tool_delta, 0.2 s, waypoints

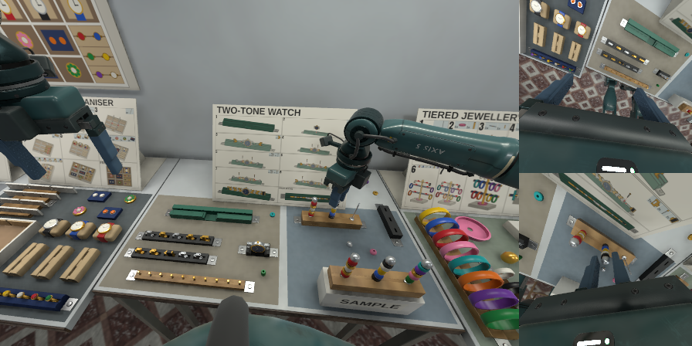R 205 393 363, 0 100 0, 76 0 65, 24. L -300 204 257, 0 100 1, 99 0 11, 110. Base. Camera 493, 0 64 77, 100 0 0

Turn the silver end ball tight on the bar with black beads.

R500500500500500448500 L500500500 B500500500
